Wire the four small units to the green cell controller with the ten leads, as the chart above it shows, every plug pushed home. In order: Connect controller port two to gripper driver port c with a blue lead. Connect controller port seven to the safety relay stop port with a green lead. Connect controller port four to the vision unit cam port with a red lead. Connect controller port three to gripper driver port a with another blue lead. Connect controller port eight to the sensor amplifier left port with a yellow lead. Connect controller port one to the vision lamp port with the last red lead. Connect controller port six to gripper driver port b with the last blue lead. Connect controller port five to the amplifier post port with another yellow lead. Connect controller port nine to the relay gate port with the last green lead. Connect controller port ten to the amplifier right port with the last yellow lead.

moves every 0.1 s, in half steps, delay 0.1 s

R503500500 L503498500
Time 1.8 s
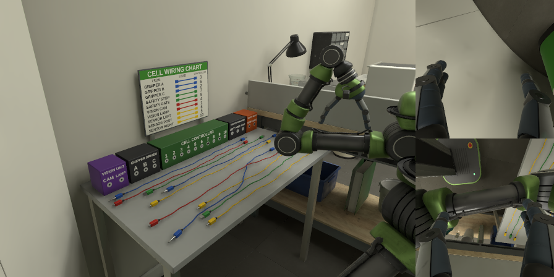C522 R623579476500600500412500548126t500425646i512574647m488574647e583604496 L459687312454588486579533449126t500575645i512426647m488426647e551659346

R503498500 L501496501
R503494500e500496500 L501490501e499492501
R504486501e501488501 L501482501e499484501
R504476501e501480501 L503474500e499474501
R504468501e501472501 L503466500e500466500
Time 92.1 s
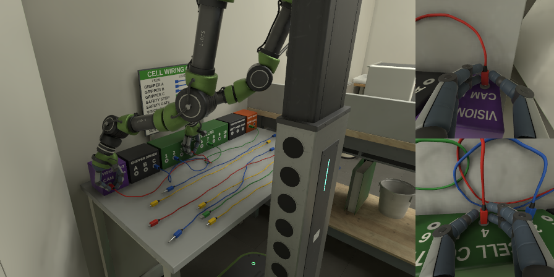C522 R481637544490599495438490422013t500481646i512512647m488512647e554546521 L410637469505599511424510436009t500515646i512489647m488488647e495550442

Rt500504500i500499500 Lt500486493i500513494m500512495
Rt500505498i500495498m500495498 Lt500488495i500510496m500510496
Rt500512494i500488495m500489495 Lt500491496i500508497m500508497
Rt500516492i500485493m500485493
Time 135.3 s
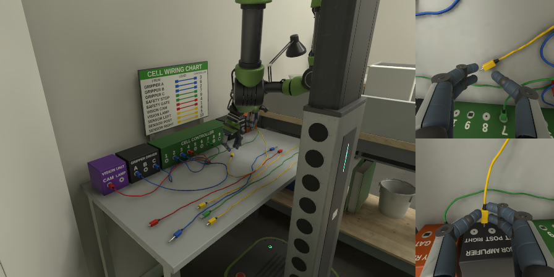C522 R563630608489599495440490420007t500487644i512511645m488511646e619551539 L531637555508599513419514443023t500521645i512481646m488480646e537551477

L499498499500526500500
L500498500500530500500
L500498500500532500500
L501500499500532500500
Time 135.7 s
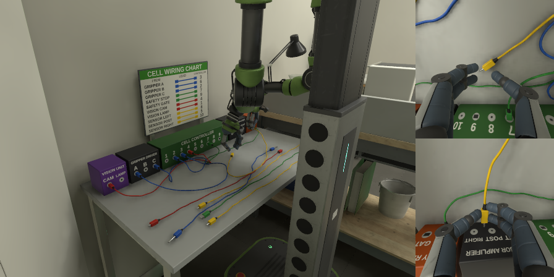C522 R563630608489599495440490420007t500487644i512511645m488511646e619551539 L531637555510599511412514454023t500521645i512481646m488480646e537551476

L501500499500532500500
L501500499501532501500
L500498497501532501500
L500498497501532501500
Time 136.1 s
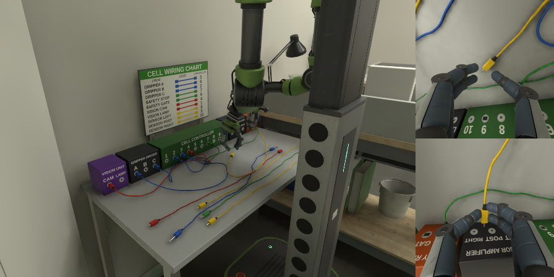C522 R563630608489599495440490420007t500487644i512511645m488511646e619551539 L531637555512599509405514471023t500521645i512481646m488480646e537551474

L499498499500532500500
L500498500500532500500
L500500500500532500500
L501500499500532500500
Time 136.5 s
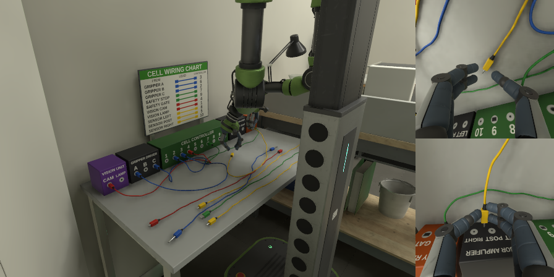C522 R563630608489599495440490420007t500487644i512511645m488511646e619551539 L531637555513599507402514488023t500521645i512481646m488480646e537551472

L501500499500532500500
L501498499500532500500
L501498499501532501500
L500498500501532501500
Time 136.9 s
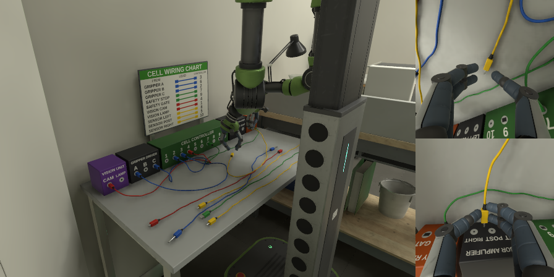C522 R563630608489599495440490420007t500487644i512511645m488511646e619551539 L531637555514599504401514505023t500521645i512481646m488480646e537551471

L500498500501532501500
L500500500500530500500
L501500499500528500500
L500500497500524500500
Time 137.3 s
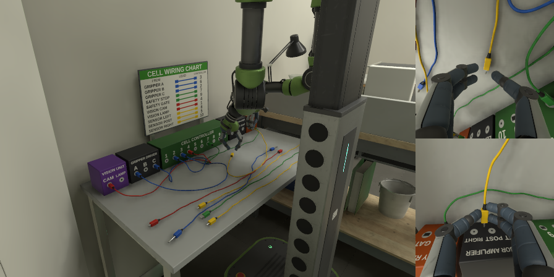C522 R563630608489599495440490420007t500487644i512511645m488511646e619551539 L531637555514599502403514522023t500521645i512481646m488480646e537551469

hold
hold
hold
hold
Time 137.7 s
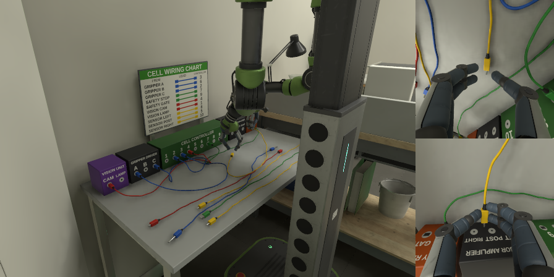C522 R563630608489599495440490420007t500487644i512511645m488511646e619551539 L531637555515599501406514530023t500521645i512481646m488480646e537551468

hold
L500504494501502501500
L499508490503502503500
L499514487503502506500
L499516484504500507500
L499518484503500509500
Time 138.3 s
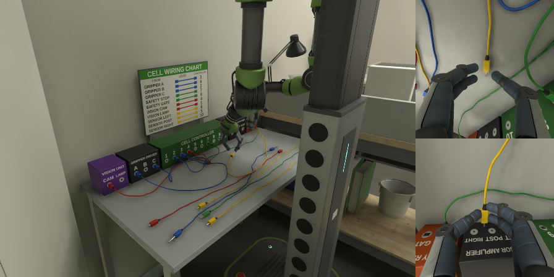C522 R563630608489599495440490420007t500487644i512511645m488511646e619551539 L531638554513599501406512531023t500521645i512481646m488480646e537551467

L497520486
L499520490503500506500
L499522493
L500522494
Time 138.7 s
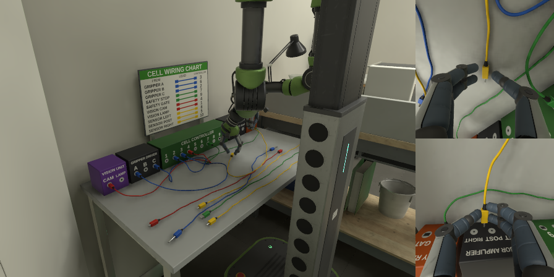C522 R563630608489599495440490420007t500487644i512511645m488511646e619551539 L531642553510600503405508531023t500521645i512481646m488480646e537551466

L501522496
hold
L501508499
Lt500501501
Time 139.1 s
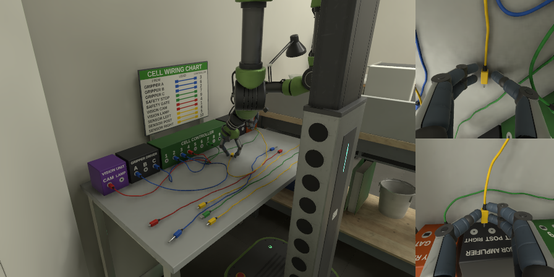C522 R563630608489599495440490420007t500487644i512511645m488511646e619551539 L530645552509600503405507531022t500520645i512481646m488480646e537551467

Lt500498501i500504500m500503500
Lt500497501m500504500
Lt500497501i500504500m500504500
Lt500496500i500504500m500504500
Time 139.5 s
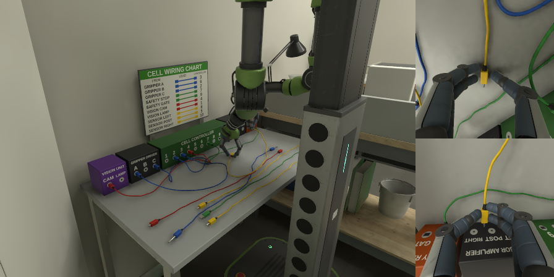C522 R563630608489599495440490420007t500487644i512511645m488511646e619551539 L530645552508600504405507531019t500519645i512483646m488482646e537551467

Lt500496500i500504500m500504500
Lt500496500m500504500
L501506496t500496499i500503499m500503499
Lt500491496i500507497m500507497
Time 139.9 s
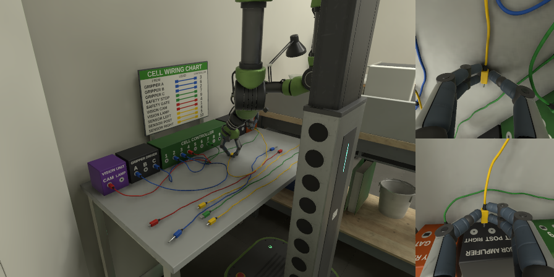C522 R563630608489599495440490420007t500487644i512511645m488511646e619551539 L530645552508600504405506532011t500515645i512487646m488486646e537551467

Lt500487495i500510496m500510496
Lt500489496m500509497
Lt500489495i500509496m500509496
Lt500490496
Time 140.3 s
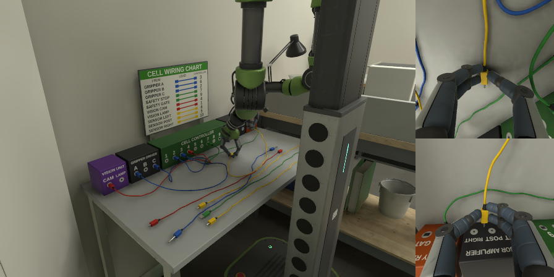C522 R563630608489599495440490420007t500487644i512511645m488511646e619551539 L530645552508600503405507532006t500512643i512489645m488488646e537551467

hold
Lt500489496m500509497
Rt500506498i500494498m500494498 L501502496
L501496496
L502490493
L502486493
L500480494t500494498i500506498m500506498
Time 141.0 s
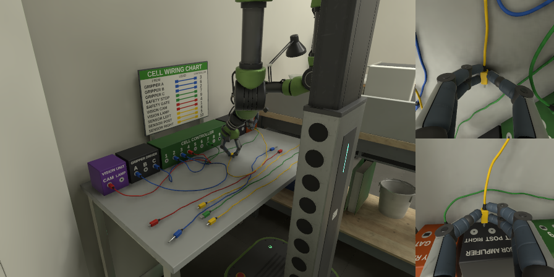C522 R563630608489599495440490420007t500487644i512511646m488511646e619551539 L530645552509600503405507531006t500512644i512489645m488488646e537551467

L500480494
L500480494
L500480494t500494498i500506498
L500482494i500505498m500505498
